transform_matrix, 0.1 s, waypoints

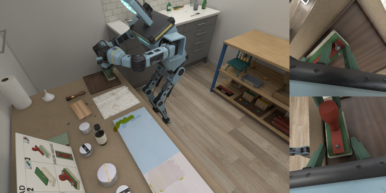R 513 -78 45, 3 76 -65, 100 -4 0, 64. L 517 27 60, 0 -1 -100, 87 50 0, 30. Base. Camera 833 1173 845, -35 -65 -68, -86 51 -4
right matrix: 0.023 0.999 0.029 0.513 0.646 -0.037 0.762 -0.078 0.763 0.001 -0.647 0.045; gripper: 0.064
left matrix: -0.500 0.866 0.000 0.517 0.866 0.500 -0.007 0.027 -0.006 -0.004 -1.000 0.060; gripper: 0.030
base: 0.000 0.000 0.000

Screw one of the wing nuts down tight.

right matrix: 0.026 0.999 0.033 0.512 0.647 -0.042 0.761 -0.078 0.762 0.001 -0.648 0.044
left matrix: -0.502 0.865 0.000 0.517 0.865 0.502 -0.007 0.027 -0.006 -0.003 -1.000 0.064
